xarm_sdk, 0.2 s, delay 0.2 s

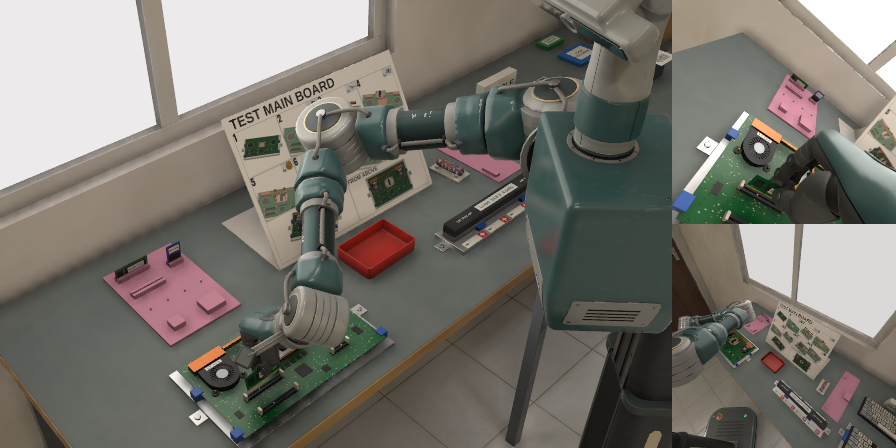R 477 -19 873, 5 -4 -100, 67 -74 6, 0, tips 14 41 123, 24 51 126, 6 53 125, -10 42 56, -22 42 51. Base. Camera 325 781 1802, 4 -78 -63, -100 -5 0
arm.set_servo_cartesian([477.2, -19.3, 873.0, 176.7, -0.5, 42.4])
arm.set_gripper_position(0)
arm.move_thumb(14.5, 41.3, 123.4)
arm.move_index(23.6, 51.0, 125.7)
arm.move_middle(6.0, 52.7, 124.7)
arm.move_ring(-10.2, 42.3, 55.9)
arm.move_little(-21.9, 41.7, 50.6)
base.move(0.0, 0.0, 0.0)

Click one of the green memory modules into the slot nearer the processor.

arm.set_servo_cartesian([476.8, -20.3, 869.8, 173.8, -0.3, 41.6])
arm.set_gripper_position(4)
arm.move_thumb(21.9, 82.8, 96.1)
arm.move_index(16.7, 27.1, 112.7)
arm.move_middle(4.4, 32.4, 111.7)
arm.move_ring(-9.9, 41.7, 56.1)
arm.move_little(-21.3, 41.3, 50.8)
base.move(-0.1, 0.0, 0.0)
